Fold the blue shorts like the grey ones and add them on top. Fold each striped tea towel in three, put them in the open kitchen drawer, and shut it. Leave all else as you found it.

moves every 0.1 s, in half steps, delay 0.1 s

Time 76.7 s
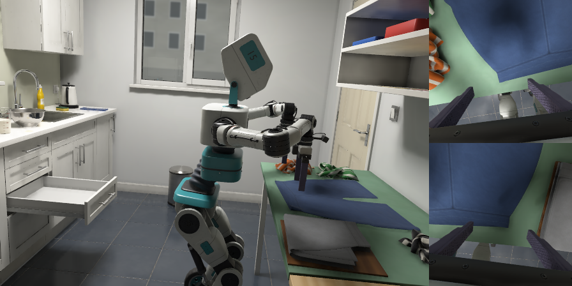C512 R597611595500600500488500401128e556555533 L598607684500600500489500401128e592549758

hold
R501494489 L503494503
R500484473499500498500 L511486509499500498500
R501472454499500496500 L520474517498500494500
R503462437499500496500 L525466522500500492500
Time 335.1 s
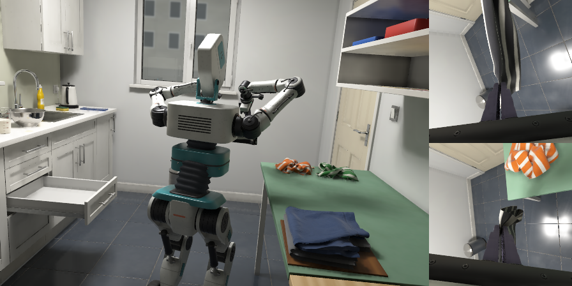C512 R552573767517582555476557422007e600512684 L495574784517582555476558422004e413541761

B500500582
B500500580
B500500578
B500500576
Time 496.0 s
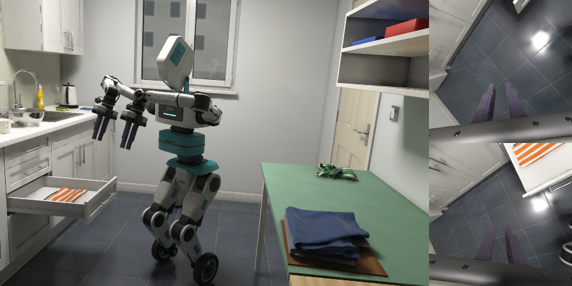C512 R359598688480594473556534576024e344529775 L408598652479594472555534576024e496537657

B477499577
B478499574
B479499570
L498500501 B480498567
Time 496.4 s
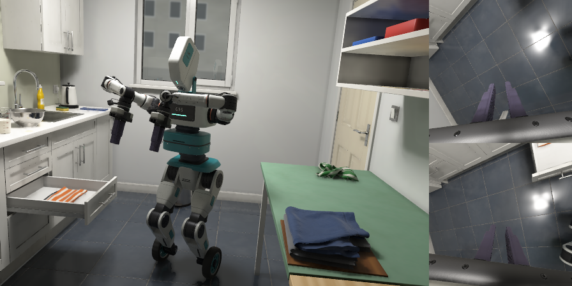C512 R386598674486594469537534586024e352529756 L442598650486594469537534586024e527537675

B482498562
B483499557
R498500501 B485500552
B487500547
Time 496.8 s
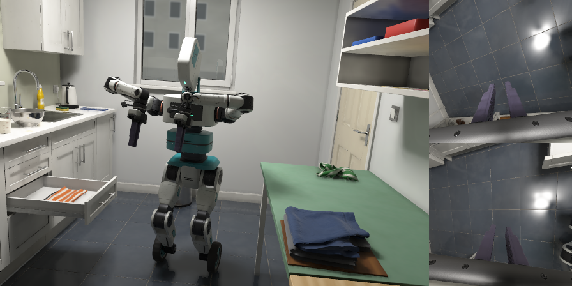C512 R409598668492594467521534592024e361529743 L468598655492594466521534592024e547537694

B488499540
B490499534
R498500501 L498500501 B492500527
B494500521
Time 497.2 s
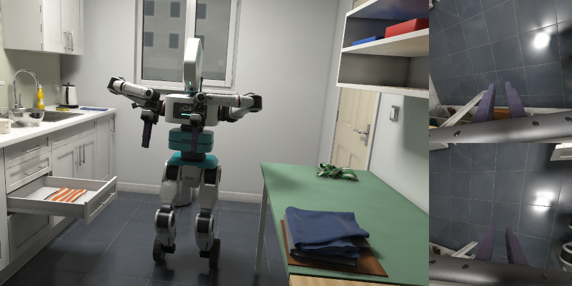C512 R423598667496594466511534593024e367529736 L484598659496594466511535593024e558537707

B496500514
R498500501 L496500499 B498500507
B500500503
B503500506
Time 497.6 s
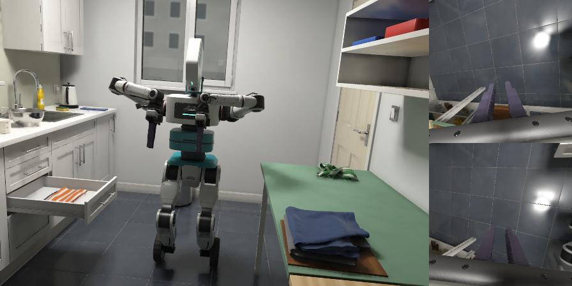C512 R427598667497594466509534594024e369529734 L487598661497594466508534594024e560537710

L502500499500502500500 B505500513
B508500520
L502500501500500500500 B511501527
B514501533
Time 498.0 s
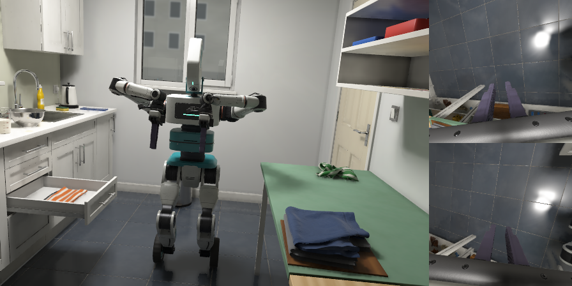C512 R434598661499594466503534594024e372529725 L495598659499594466504535594024e565537712

B516500539
R502500499 B518500544
B521501550
L502500499 B523502555
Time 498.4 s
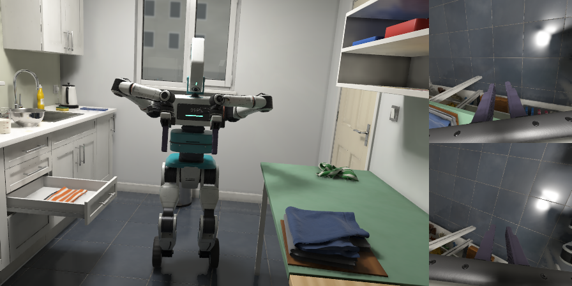C512 R452598649503594466491534593024e382529704 L513598655503594466491535593024e575537717

B525502561
R502500499 L502500499 B527501565
B528501569
B530502572
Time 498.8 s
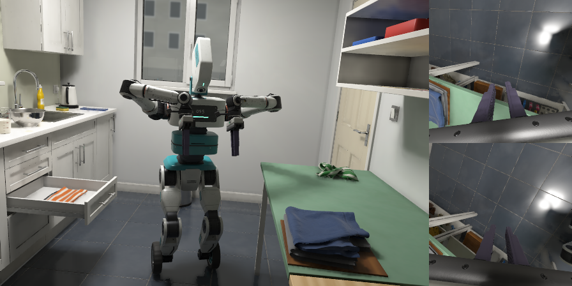C512 R482598636510594467473534590024e403529676 L540598653510594467473535590024e589537726

B531503575
B532503578
B533502581
L501500502 B534502583
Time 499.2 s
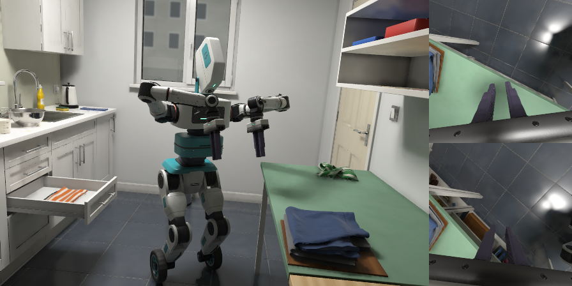C512 R520598628517594471452534581024e434529649 L572598659517594470453535581024e603537741

B535503584
B535503584
B535503584
B534502584
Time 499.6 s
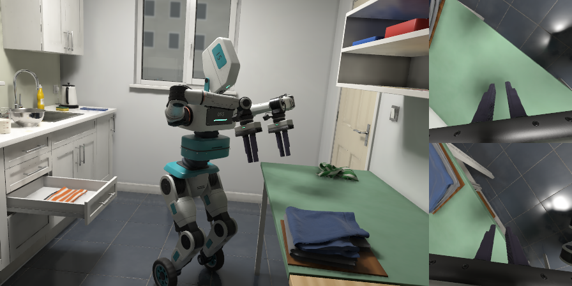C512 R562598630524594476433534566024e473529628 L605598673524594476434534566024e613537761

B534502583
B534503582
B533503580
B532502577
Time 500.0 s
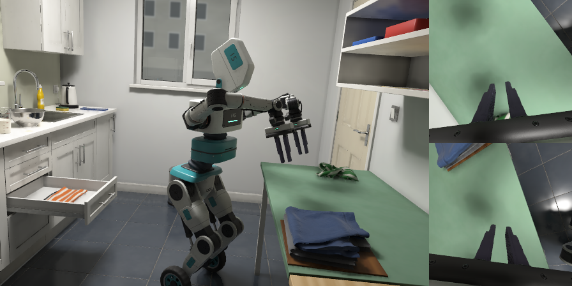C512 R601598643529594483419534548024e516529618 L632598695530594482419534548024e618537782

B530502574
B529502571
L500500500 B528502567
B526501563
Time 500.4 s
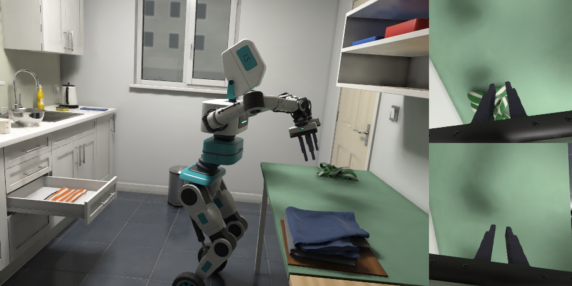C512 R632598661532594489411534529024e554529619 L651598719533594489411534529024e618537801

B524501558
B522501553
B520501548
B517501542
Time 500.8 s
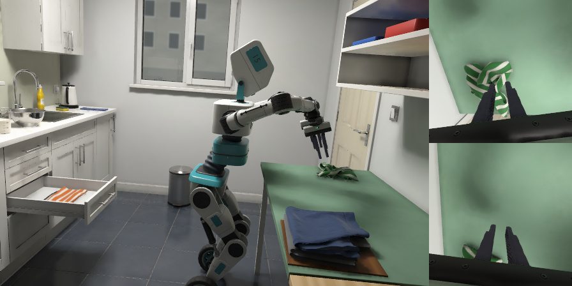C512 R652598679534594495407534514024e582529625 L661598739534594495407534514024e616537814

L499500498 B515501536
R498500499 B512500530
R499500498 B510500524
B507500517
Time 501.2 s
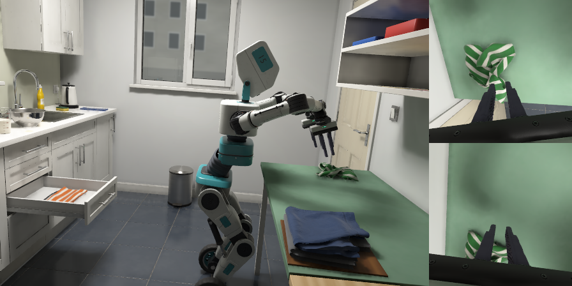C512 R662598691534594498406534505024e597529630 L665598751534594498406534505024e613537822

R499500498 L499498498 B504500511
hold
hold
hold
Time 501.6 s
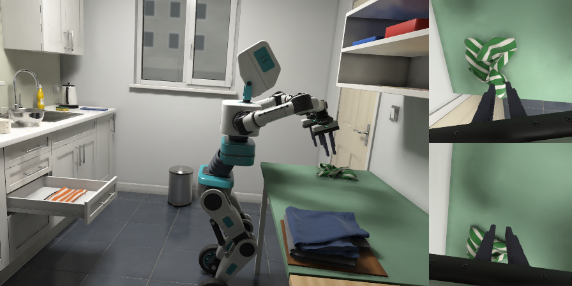C512 R664598693534594499406534503024e600529631 L666598754534594499406534503024e612537823

hold
hold
L504504513494500500503
L511508530487502499510
L516512547481502499500
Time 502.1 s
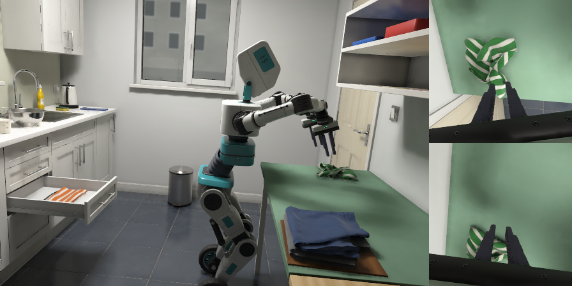C512 R664598693534594499406534503024e600529631 L667598756535594496406535503024e611539828

L519514557477502500516
L520516563475502499500
L522514562475502499506
L520518561475502501500
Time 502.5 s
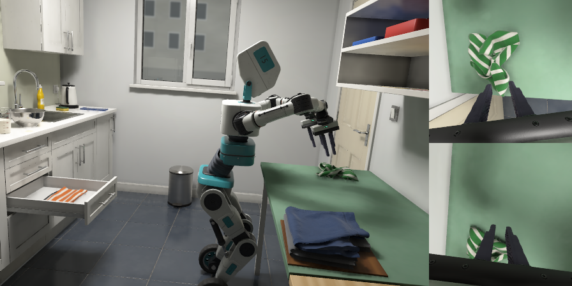C512 R664598693534594499406534503024e600529631 L671601768535591479406535498046e602548844

L517522558475502501505
L512532551472504504500e456534544
L511540545471504506505
L510544543471504508500
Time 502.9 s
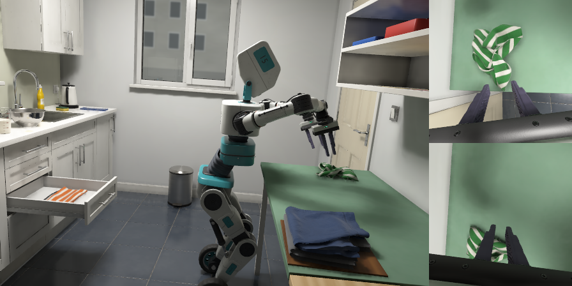C512 R664598693534594499406534503024e600529631 L674607780532586460406532493056e592556854

L508546541471504508505
L508546543471504508500
L508542541471504506503
L506534536476504505500
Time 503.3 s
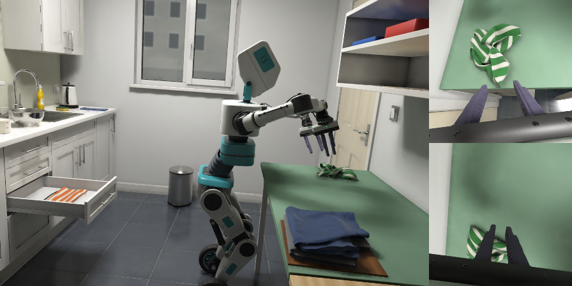C512 R664598693534594499406534503024e600529631 L676617789526577441404524490064e588565857

L503526526483502505500
L503514512
L501506504498500501500
hold
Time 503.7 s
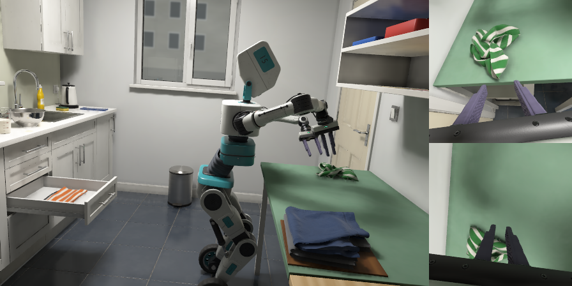C512 R664598693534594499406534503024e600529631 L677622794523571433403521489064e588568856

hold
L502500493507502504497
L503498489515502508491
L506498484522500510500
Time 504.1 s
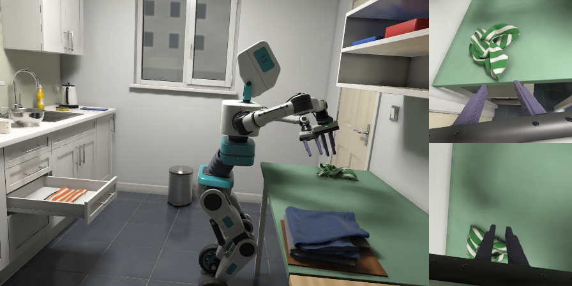C512 R664598693534594499406534503024e600529631 L677622793520574436402518491064e591567855

L507498481527500513486
L509498481529500514500e549464461
L509498481531500514494
L509496481531500514500
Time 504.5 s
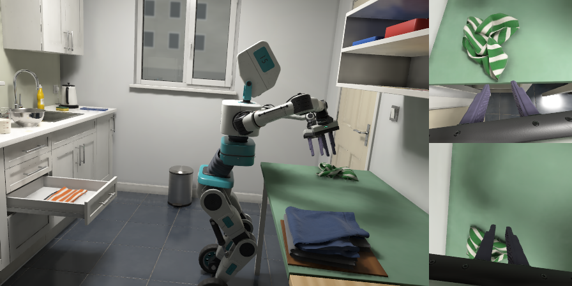C512 R664598693534594499406534503024e600529631 L679621789512588453401510493044e601560847

L507496481531500514496
L508502483529500514500
L508508483529500514497
L507514481529500514500
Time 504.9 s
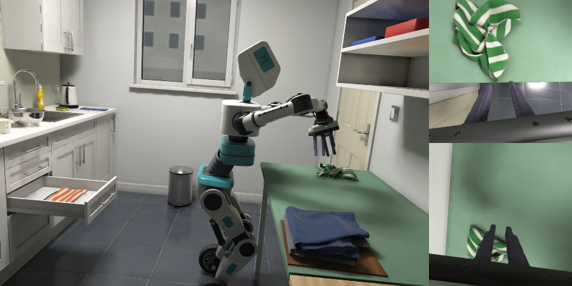C512 R664598693534594499406534503024e600529631 L680622785501597474400500495037e611555833

L509518481529502513497
L508522483531502512500
L506522484529500513500
L503530489519500509500
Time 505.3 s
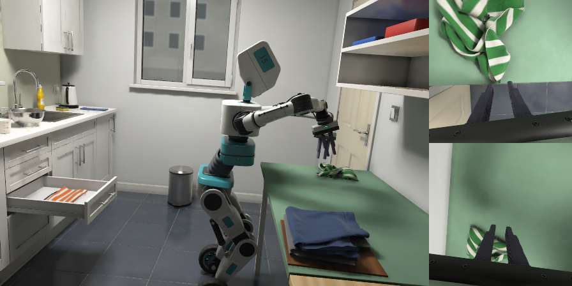C512 R664598693534594499406534503024e600529631 L682626781491599496401491494034e619555814

L498538494
L498536501502500499500
L498528501
L499516498
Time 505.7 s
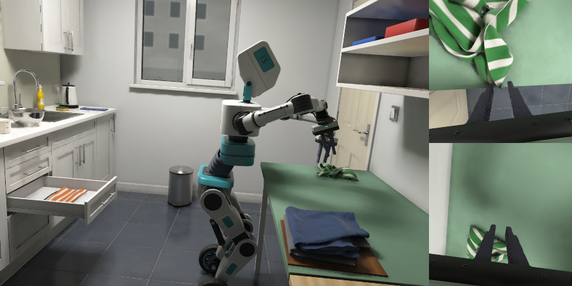C512 R664598693534594499406534503024e600529631 L682633780489599499401489494034e621559811

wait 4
L500500500500500500491
hold
L502500499
hold
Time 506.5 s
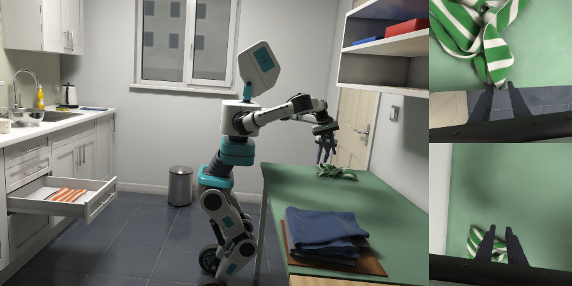C512 R664598693534594499406534503024e600529631 L682634780490599499401490494034e621559811

hold
hold
L500500500500500500492
hold
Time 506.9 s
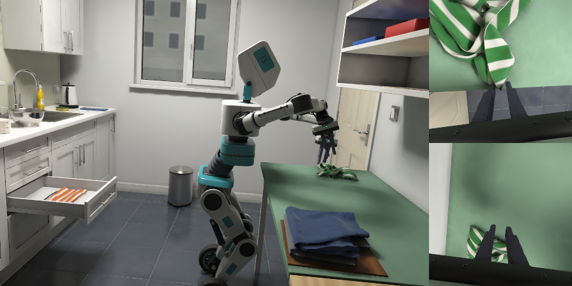C512 R664598693534594499406534503024e600529631 L682634780490599499401490494018e621559811

L502500499500500500492
hold
hold
hold
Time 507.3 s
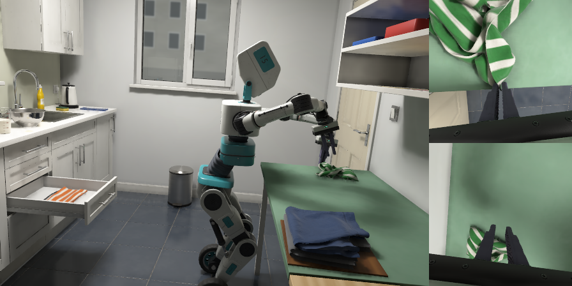C512 R664598693534594499406534503024e600529631 L682634780490599499401490494009e621559810

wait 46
L500500500500500500495
hold
hold
hold
hold
hold
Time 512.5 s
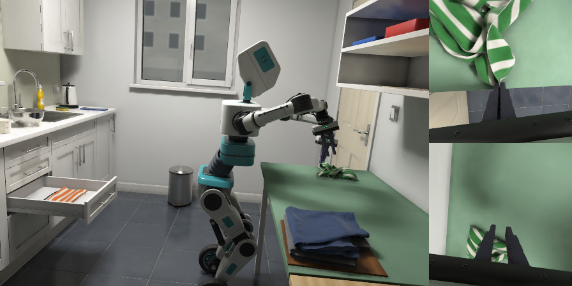C512 R664598693534594499406534503024e600529631 L682634780490599499401490494002e621559811

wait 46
L498490499
L495478497499500498500e497480511
L493468498501500496500
L493462498500500494500
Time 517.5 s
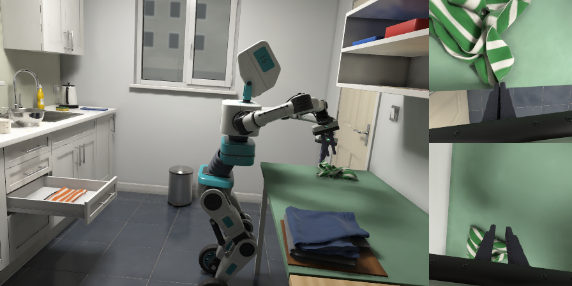C512 R664598693534594499406534503024e600529631 L681630780491600499401491494002e620556813

L490462495498500492500
L489460491497500490500
L486462487495500491500
L486462487495500489500
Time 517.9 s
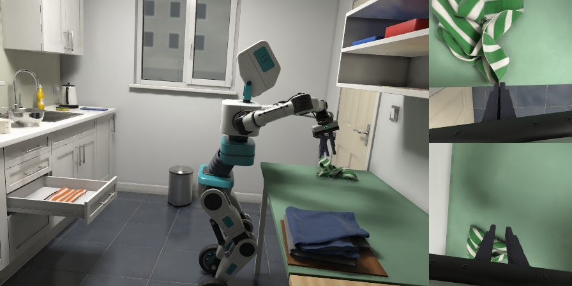C512 R664598693534594499406534503024e600529631 L679621778498600498400498494002e617551820

L486462487495500489500
L488462487495500489500e484474525
L490468488495500491500
L491478492498498494500
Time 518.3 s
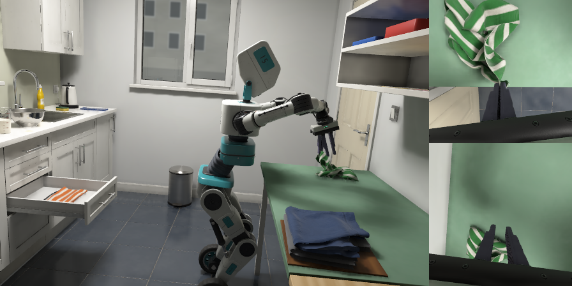C512 R664598693534594499406534503024e600529631 L676613775507600494400506494002e613546826

L495490497
L500496500500500500500
L500500500
hold
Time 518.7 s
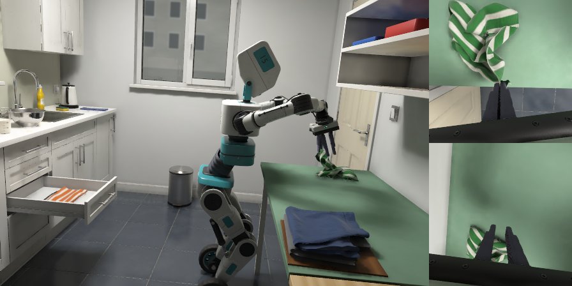C512 R664598693534594499406534503024e600529631 L676612775508600494400507493002e613545827

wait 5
R496504499507498502500 L493488496499500498500
R489508499514496504503 L481474491499498496500
R483510499520494505500 L470458484499496496500
R481512499525494507504 L463452479497496497500
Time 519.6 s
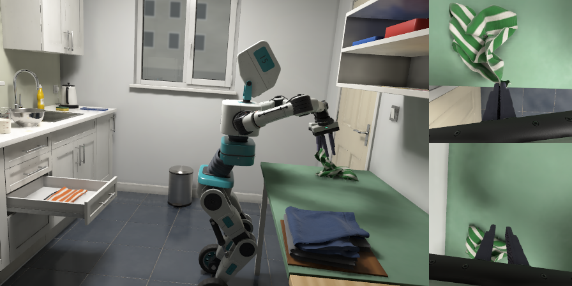C512 R662599693532594506405532503024e598532625 L673608773510599494401509492002e611543829

R479514500529492508500 L461448480496494495500
R479512500529492508505 L461448482499494496500
R477512500527492509500 L461446480499496496500e485468506
R479514500527492509500 L461448480499496496500e485466504
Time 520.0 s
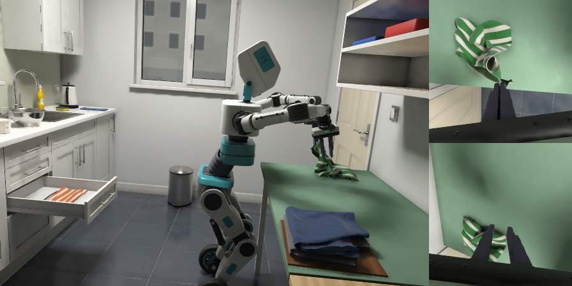C512 R658602693526593527403526504030e592540615 L665597769514599493402513488002e608537832

R480516497527492509500 L459448481499496498500e486470502
R482518497527492509503 L461446480498496501500e489472497
R484520496527494509500 L463446479498496501500
R484522496527494507500 L461448480500496500500
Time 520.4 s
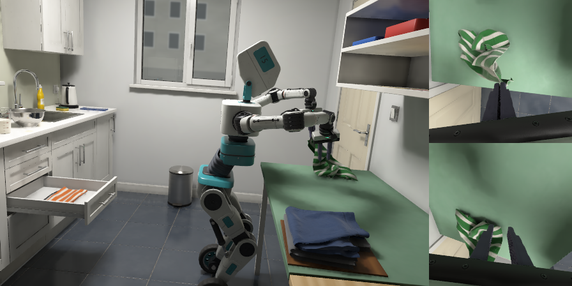C512 R654605692518586547402519503033e586549609 L656585765516598492402514485002e605531832

R484522496529492506500 L461448480
R484522496527492509503 L461446480501498502500
R484520496527492509500 L463446479501496502500
R484520496527492509500 L463446481
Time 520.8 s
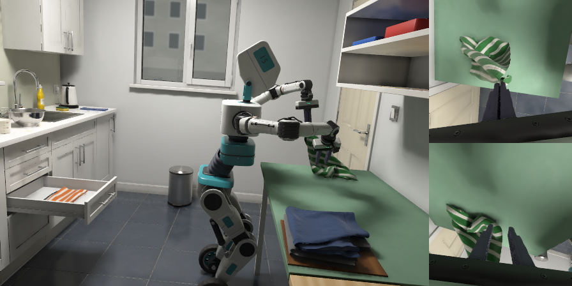C512 R650610692510575565401512501036e581557605 L648573760516598493403514483002e603525829

R485522498529492508500 L465450485498496501500e487470489
R484522503529492508500 L468454490498496501500e485470492
R485522504529492508500 L471456492500496500500
R486524502529492508504 L471456492500496500500
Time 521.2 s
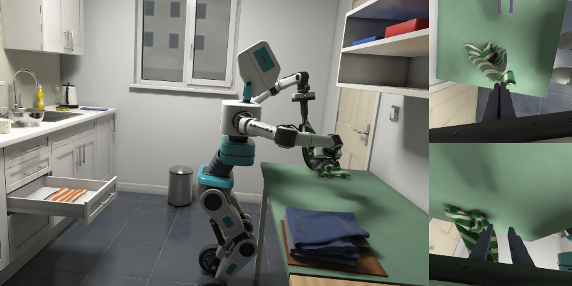C512 R647614691501559580400506497036e580564604 L640563757516598493403514480002e600519827

R486524502529492508500 L470456490501496502500
R485522504529492508500 L473456491501496502500
R487518504525494507500 L477464492500496500500
R492512500518496505500 L482474495
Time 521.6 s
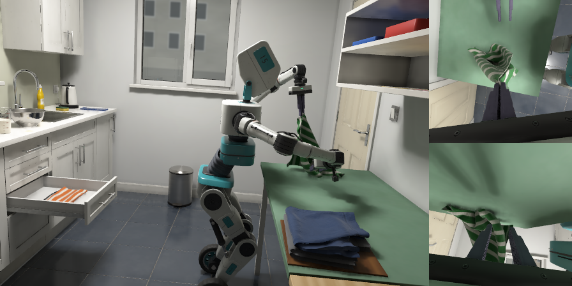C512 R644620692493540591400501492040e581573605 L634553755516599493404514477002e598514825

R496506501 L489486499
R498502501502498501500
L500500500
R500500500500500500500
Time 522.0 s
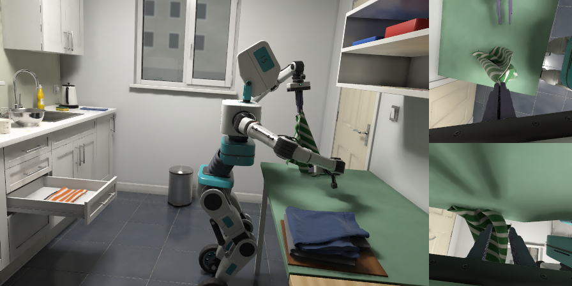C512 R643621692490534593401500490040e582574606 L632551755516598493404514476002e598513824

hold
B499500500
B494500499
B484500499
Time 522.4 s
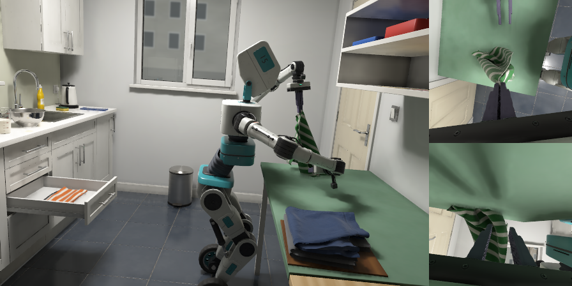C512 R643621692491534594400500490040e581574606 L632551755516598493404514476002e597513824

B472500498
B462500498
B453500497
B446500496
